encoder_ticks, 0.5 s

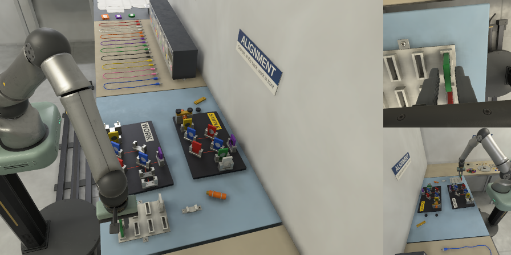R joints 38 41 -18 105 20 37 21, 350 -406 57, 0 0 -100, -100 0 0, 22. Torso joints 576. Base. Camera 400 -857 869, 24 70 -67, 96 -27 7
2484,2520,1838,3242,2278,2467,2292,22,576,0,0,2048

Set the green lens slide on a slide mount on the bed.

2484,2520,1838,3242,2278,2467,2292,0,576,0,0,2048
